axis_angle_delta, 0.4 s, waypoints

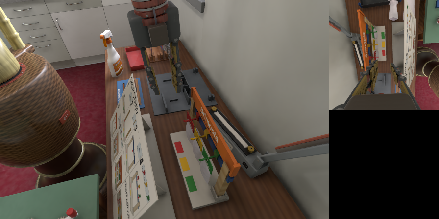R 624 -44 971, 10 4 -99, -92 -37 -11, 40. Base. Camera 694 -404 1253, -15 69 -71, 99 16 -5

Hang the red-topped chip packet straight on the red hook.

position: -0.6 -0.4 0.0; rotation: 0.00 1.00 0.05 0.3
base: 0.0 0.0 0.0
